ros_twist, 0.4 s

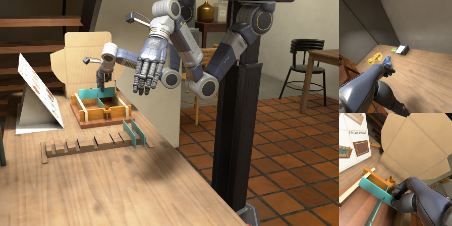R 358 -467 868, -1 -6 -100, -25 -97 6, 0, tips 15 42 124, 24 54 125, 6 54 125, -10 41 58, -21 38 54. L 553 197 1071, 9 -13 -99, -74 -67 2, 96, tips 15 12 123, 21 -106 124, 4 -106 125, -13 -107 122, -28 -104 102. Base. Camera 1083 1003 1328, -58 -74 -34, -79 61 3

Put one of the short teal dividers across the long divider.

right_twist: {linear: {x: 0.001, y: 0.004, z: -0.005}, angular: {x: 0.00, y: 0.00, z: 0.00}}
right_gripper: {position: 0.000}
right_thumb: {thumb_x: 0.000, thumb_y: 0.000, thumb_z: 0.000}
right_index: {index_x: 0.000, index_y: 0.000, index_z: 0.000}
right_middle: {middle_x: 0.000, middle_y: 0.000, middle_z: 0.000}
right_ring: {ring_x: 0.000, ring_y: 0.000, ring_z: 0.000}
right_little: {little_x: 0.000, little_y: 0.000, little_z: 0.000}
left_twist: {linear: {x: 0.000, y: 0.000, z: 0.000}, angular: {x: 0.00, y: 0.00, z: 0.00}}
left_gripper: {position: 0.096}
left_thumb: {thumb_x: 0.000, thumb_y: 0.000, thumb_z: 0.000}
left_index: {index_x: 0.000, index_y: 0.000, index_z: 0.000}
left_middle: {middle_x: 0.000, middle_y: 0.000, middle_z: 0.000}
left_ring: {ring_x: 0.000, ring_y: 0.000, ring_z: 0.000}
left_little: {little_x: 0.000, little_y: 0.000, little_z: 0.000}
cmd_vel: {linear: {x: 0.000, y: 0.000}, angular: {z: 0.000}}
